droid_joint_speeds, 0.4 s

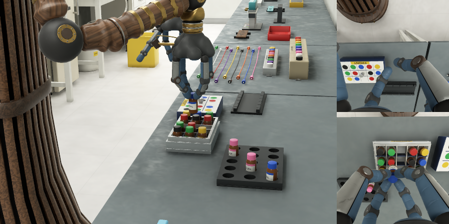R joints 60 27 -98 112 28 -105 6, 512 -109 167, 0 0 -100, 75 66 0, 17, tips 0 -19 178, 19 0 178, 0 18 178, -18 -1 178. L joints 71 80 -136 128 49 -63 22, 398 321 173, 1 0 -100, -65 76 0, 12, tips 0 16 179, 146 0 158, 0 -16 179, -146 0 158. Torso joints 667. Camera 676 -1697 625, -14 94 -31, 99 14 -2

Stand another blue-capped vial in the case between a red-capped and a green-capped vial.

[0.13, -0.10, -0.36, -0.07, -0.15, 0.18, 0.14, 0.99, 0.000, 0.000, 0.000, 0.000, 0.000, 0.000, 0.000, 0.000, 0.000, 0.000, 0.000, 0.000, 0.00, 0.00, 0.00, 0.00, 0.00, 0.00, 0.00, 0.94, 0.000, 0.000, 0.000, 0.000, 0.000, 0.000, 0.000, 0.000, 0.000, 0.000, 0.000, 0.000, 0.000]
